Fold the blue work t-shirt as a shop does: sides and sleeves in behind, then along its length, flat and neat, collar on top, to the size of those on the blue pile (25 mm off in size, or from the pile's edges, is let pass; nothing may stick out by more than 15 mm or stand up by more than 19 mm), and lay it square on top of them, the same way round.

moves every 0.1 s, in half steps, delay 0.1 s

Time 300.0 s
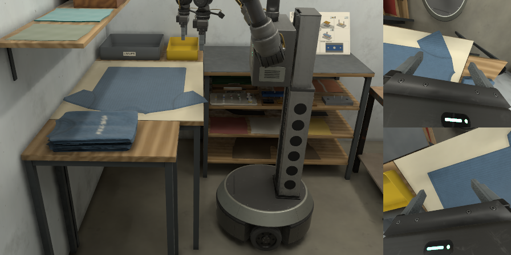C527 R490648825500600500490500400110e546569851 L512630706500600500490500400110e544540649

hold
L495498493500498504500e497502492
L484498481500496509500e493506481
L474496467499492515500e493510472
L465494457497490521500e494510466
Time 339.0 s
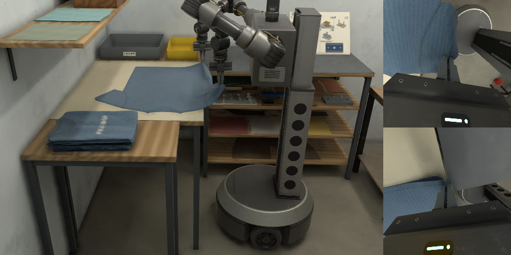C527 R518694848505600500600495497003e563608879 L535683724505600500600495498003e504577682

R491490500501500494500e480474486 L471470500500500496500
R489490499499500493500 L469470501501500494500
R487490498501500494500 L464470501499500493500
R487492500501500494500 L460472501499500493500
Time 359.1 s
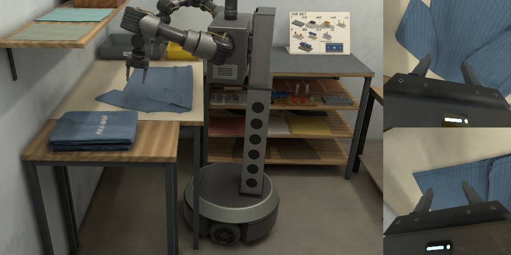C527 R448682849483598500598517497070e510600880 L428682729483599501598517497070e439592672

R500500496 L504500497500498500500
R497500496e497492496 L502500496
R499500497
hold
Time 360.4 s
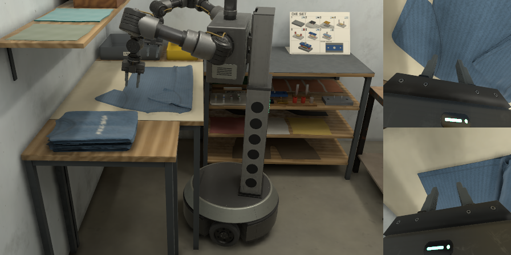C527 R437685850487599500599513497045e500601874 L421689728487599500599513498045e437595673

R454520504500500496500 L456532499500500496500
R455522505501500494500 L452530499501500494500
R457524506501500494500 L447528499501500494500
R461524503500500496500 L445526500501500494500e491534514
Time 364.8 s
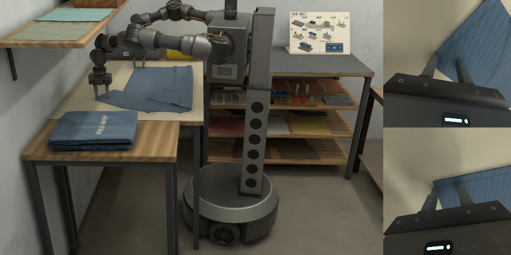C527 R418704852500600500600500497045e476615852 L384704729500600500600500496045e436616697

R504508500500500500490 L504508500501500498490
R506506501 L506508501
R506508501500500500495 L506506501498500499495
R506508501 L507508499498500499500
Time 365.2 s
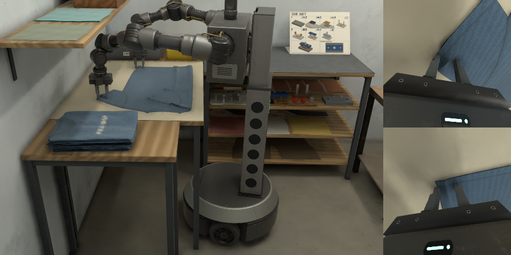C527 R419704852500600500600500497030e477614854 L385704729500600500600500496030e435616696

R506508501500500500495 L507508499500500500495
R508506502 L507506499
R506508501500500500495 L507508499499500497495
R506508501 L506508501499500497500
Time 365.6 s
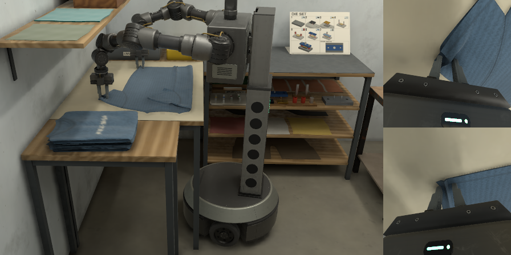C527 R420704851500600500600500497020e478614855 L386704729500600500600500497020e435615694

R506506501500502500495 L506508501498500499494
R506508501 L507506499
R506508501500500500495 L507508499501500498495
R506506501 L507508499501500498500
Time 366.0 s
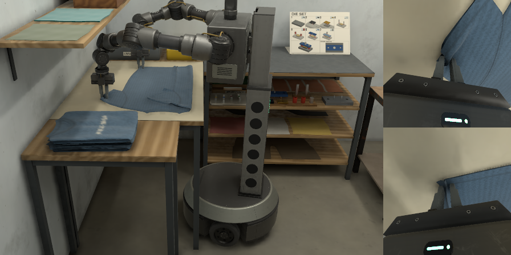C527 R421704851500600500600500497010e479614856 L387704729499600500600501497010e435614693

R506506501498500499497 L506508501501500498497
R506508501 L506508501
R508508502 L507508499498500499495
R508506502 L509508500
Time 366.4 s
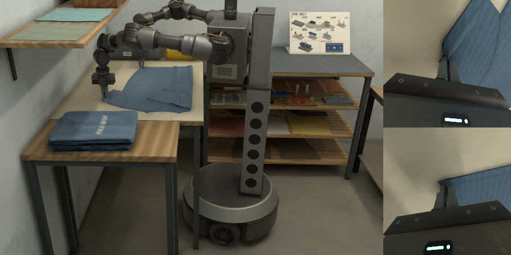C527 R422704851500600500600500497006e480614858 L388704729500600500600500497002e435614692

hold
R504508502 L504506500
hold
L503508499
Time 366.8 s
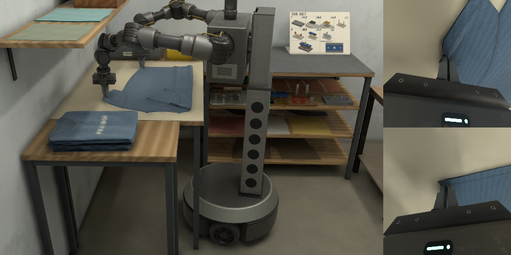C527 R423704851500600500600500497006e480614858 L389704729499600500600501497002e435613692

hold
R504506502
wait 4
R501504503 L502506501
L502504501
R501500503 L503502499501500498500
R502498501 L503500499
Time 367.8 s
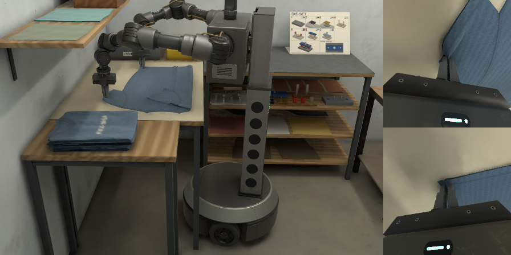C527 R423704851500600500600500497006e480613858 L389704729500600500600500497002e435613691

R502498501 L500498500
R500496500 L500498500499500497500
L500498500
hold
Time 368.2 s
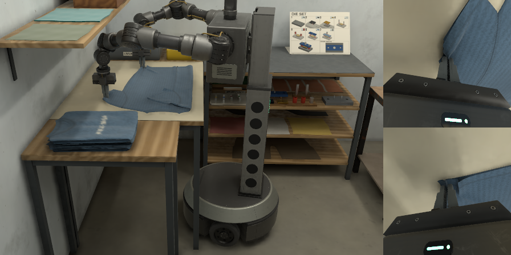C527 R423703852500600500600500497005e481613859 L389704729501600500600499497002e435613692

hold
hold
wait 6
R502498501502500501500 L503498499501500507500
R502496501 L504494500501500512500
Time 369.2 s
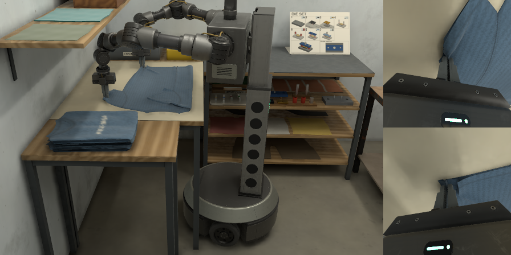C527 R423703852500600500600500497005e481613859 L389703729501600500600499497002e435613691

R503492499501500503500 L505488498501500516500
R504490497 L506486501501500516500
R504492500501500503500 L508486502501500516500
R502492501500500504500 L509486500500500518500
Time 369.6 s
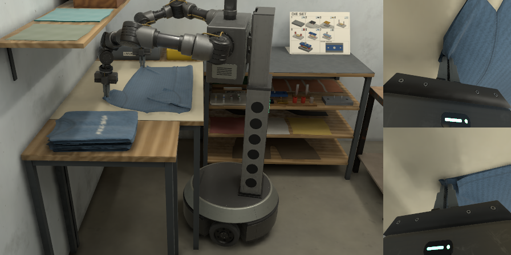C527 R424702851499600500600501497005e482612860 L390701729490600501599510496002e434609684

R503490499500500504500 L509484500500498518500
R504488500500500504500 L511484501501500521500
R507488499500500504500 L512482499501500521500
R506488501500500504500 L514480498501500521500
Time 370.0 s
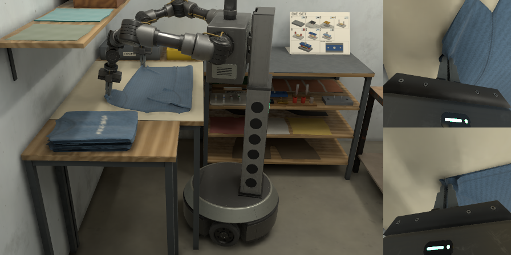C527 R424700852496600501600504497005e485610863 L392698729477597501597523497002e434605678

R507488499500500504500 L518478500501500521500
R509486500500500504500 L522480500499500520500
R511486501499500506500 L524478501500500518500
R512486499499500506500 L527476500500500518500
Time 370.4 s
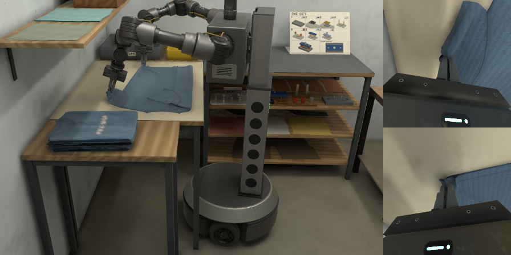C527 R426697851492600501600508497005e488609866 L396694728464593502593536497002e435601675

R513486500499500506500 L532474498499500515500
R512486499501500507500 L537472498498500513500
R515486501 L541470498500500509500
R516486499500500504500 L545468499
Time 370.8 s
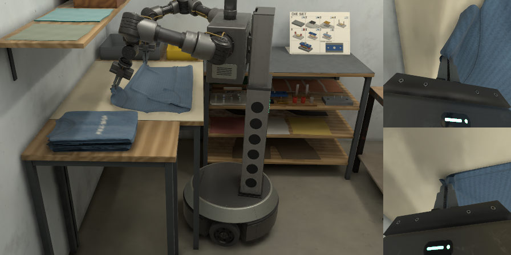C527 R428695851488599501599512496005e492607870 L402689728454589502589546497002e437597674

R516486499500500504500 L549464499
R516488499500500504500 L554464499499498497500
R520490501500500504500 L556462498499500493500
R521490499 L558462499498500490500e522448504
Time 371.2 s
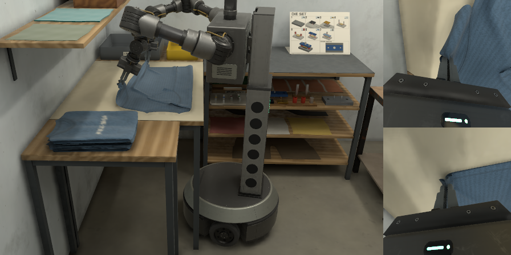C527 R432692851485599501599515497005e497606873 L412682728454589502589546497002e439590674

R520492501 L559466497500500487500e529438505
R518492500499498502500 L561468498499500484500
R518494500 L561472498500500482500
R519496498 L561476498500500482500
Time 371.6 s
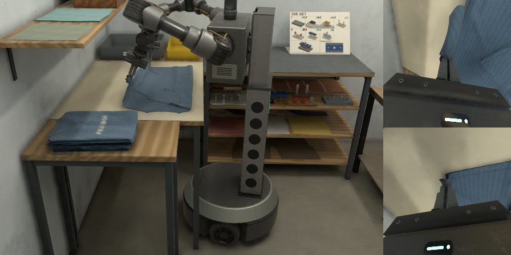C527 R435690851483599501598517497005e500606876 L424675727462593502593538497002e444580674

R518498500 L559482497500500482500
R518500500 L558486499500500482500
R518502500 L560494500498500481500
R516504499 L561500498498500481500
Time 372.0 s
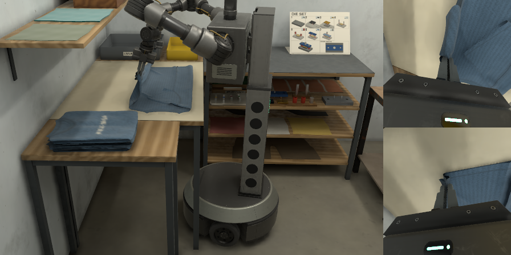C527 R439690851483599501598517497005e503606878 L436671727473596501596527497002e446577673

R516504499 L561506498500500482500e503496499
R516506499 L559510497500500482500
R516506499 L558514499500500482500
R515508501 L556518498499500484500
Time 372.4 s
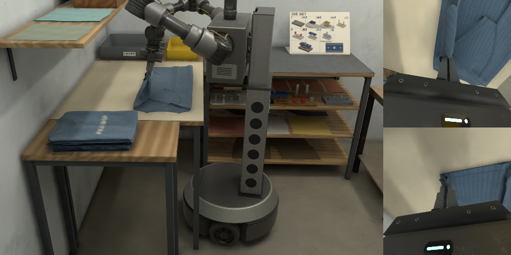C527 R442691851483599501598517497005e505607879 L448673727485599501599515496002e445577673

R513508500 L554524499500500487500
R513510500 L552528498500500487500
R512510499 L547532498501500489500
R512510499 L543534498500500491500
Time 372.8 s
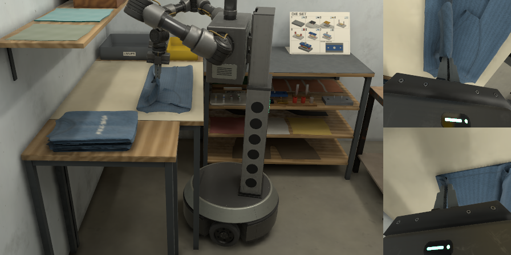C527 R445693851483599501598517497005e507608881 L459677726494600500600506497002e443581675

R509508500e504498502 L539534501501500494500
R508508502 L536536499500500496500
R506508501 L531536499500500496500
R507510499 L528536498e492524525
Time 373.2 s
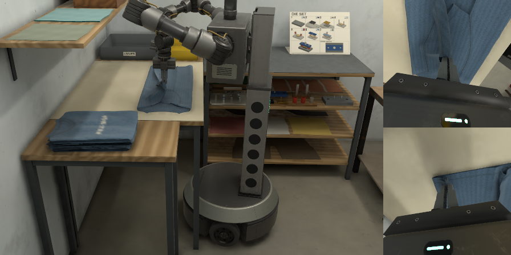C527 R447695851483599501599517497005e508608881 L467685726498600500600502497002e441587680

R505508498 L525534499
R504508500 L522532500
R504506500 L521530499
R504506500 L518530500
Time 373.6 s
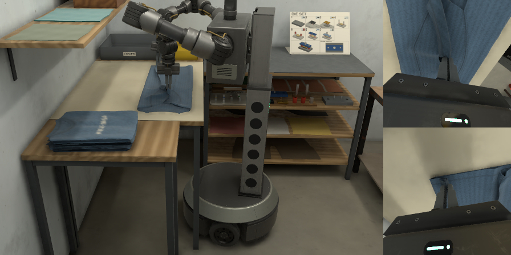C527 R448697851483599501599517497005e508609882 L472691726499600500600501497002e439591685

R503506499 L515526501
R503506499 L513520500501500498500
L508512497
hold
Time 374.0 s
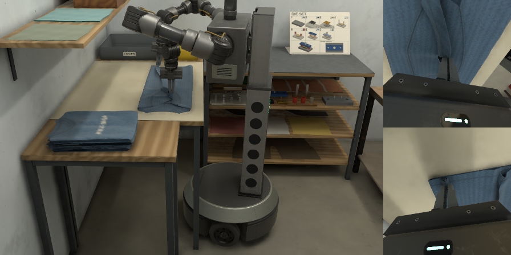C527 R448698851483599501599517497005e508610882 L474696726500600500600500497002e438596688

hold
hold
hold
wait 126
R503500499500502496500 L497502501
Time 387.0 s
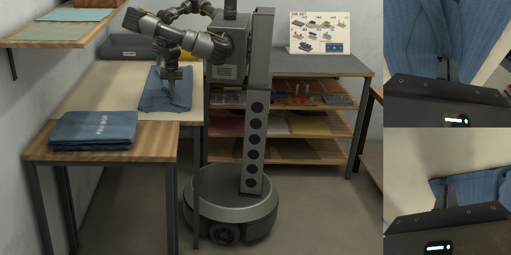C527 R449698851483599501599517497005e508610882 L474697726500600501600500497002e438596688

R506502501501502489500 L493506501498500499500
R509504500501500485500 L489508499
R509506500500500482500 L489508499
R509504500500500482500 L489506499
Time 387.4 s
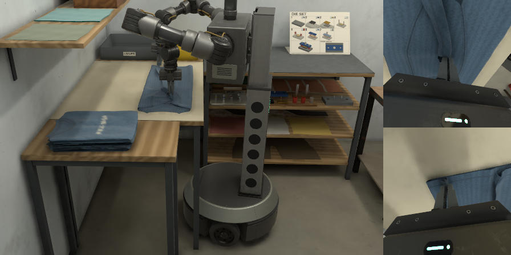C527 R450699851492600501600508497005e504609880 L473698726500600500600500497002e438597688

R507502499499500484517 L491504500500500500519
R505498498500500487500 L493500501501500498500
R503496499501500489535 L496496503501500494531
R500494500500500491500e485486486 L497492505499500493500
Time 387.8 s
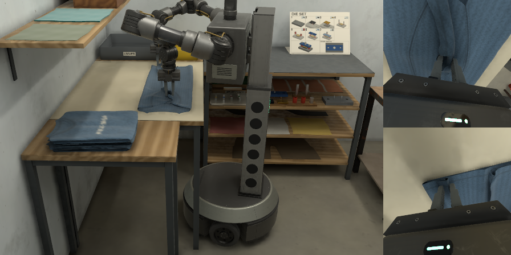C527 R451699851502600500600498497030e500609877 L471698726502600500600498497036e437598685

R500494500499500493520 L497492505500500491514
R501494498500500491500 L495492506500500491500
R501494498500500487510 L492494507500500487510
R499494493501500485500e468484469 L489496508499500484500
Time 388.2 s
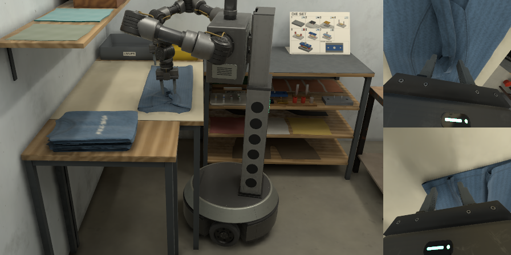C527 R451698850509600500600491497060e497607873 L470697728509600499600491497060e437598682

R498494495501500485510 L489496508501500485510
R500492496501500485500e471482468 L489494508501500485500
R502494496499500484500e471486468 L490492511501500485500
R502498496499500484500 L491496509499500484500
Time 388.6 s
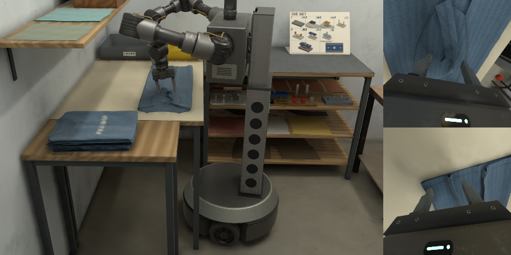C527 R451696849520598500598480497070e491603867 L468696729520598499598480496070e436600678

R500502496500500482500e463492458 L496502505500500482500
R502504496501500480500 L496508503501500480500
R500502496500500482500 L499508502500498482500
R508502497499502488500e479498474 L508504502499498488500
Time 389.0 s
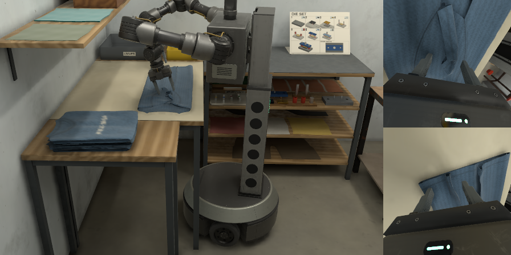C527 R451697849532595499595468497070e484603859 L467696730532595499595468497070e435604676

R515502501 L518502500
R521502501501500498500 L525500499
R522500500 L526500497
R521500499 L523500498
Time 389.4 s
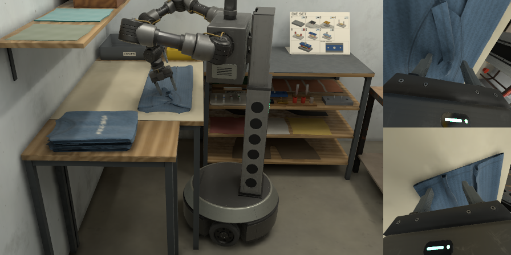C527 R455697849534594499594466496070e484602860 L471697730534594499594466497070e435605676

R519500498 L523500498e501496507
R521502499 L522500500
R521502499 L523500498
R520502501 L526500497
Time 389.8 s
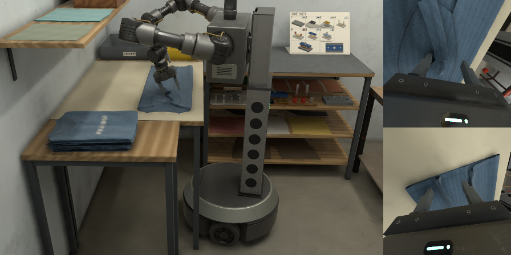C527 R459698849534594499594466496070e487602863 L476697730534594499594466497070e435604677

R519500498 L528500498
R521500499 L530500497
R520500501 L530500497
R520500501 L530500497
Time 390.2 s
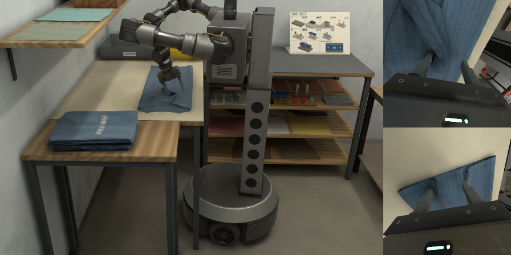C527 R463698848534594499594466496070e490601866 L482697729534594499594466498070e434605679

R521500499e514492511 L529500496
R521500499 L529500496
R521500499 L530500497
R518500500 L530500497
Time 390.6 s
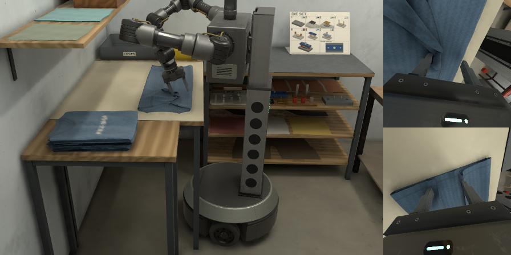C527 R467698848534594499594466496070e492601868 L488697728534594499594466498070e434606681

R520500501 L529500496
R521500499 L529500496
R521500497 L530500497
R519500498 L530500497e503498521
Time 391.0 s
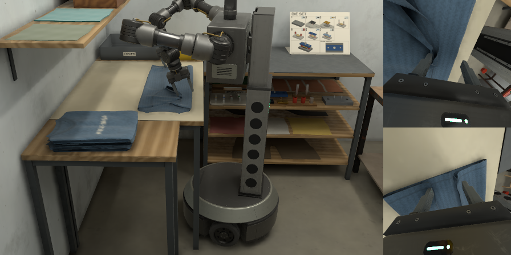C527 R471698848534594499594466496070e495601870 L494697728534594499594466497070e435607684

R520500501 L529500496e504498520
R520500501 L529500496e502500519
R518498500 L528498498e502500519
R512490499499500502500 L519486498
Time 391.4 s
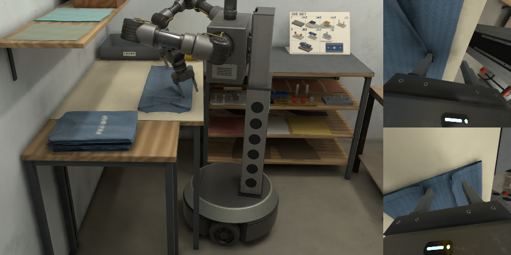C527 R474698848534594499594466496070e497601872 L499697727534594499594466498070e435607688

R507482499499500506500 L504474502501502503500
R504470500500500509500 L495462506500502504500
R504464500501500512500 L489456510499500506500
R503458499501500512500 L483454516499500506500
